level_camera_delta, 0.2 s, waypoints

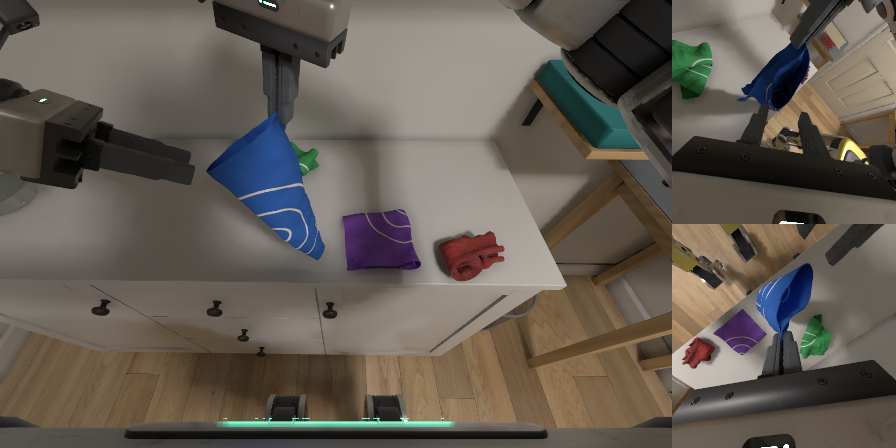R -64 183 295, -17 98 0, -92 -16 37, 2. L -171 208 229, 78 58 22, 47 -33 -82, 42. Base. Head 0 54. Camera 1280, 0 81 58, 100 0 0

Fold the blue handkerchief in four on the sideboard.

R501499500500501500498 L498504506498506499506
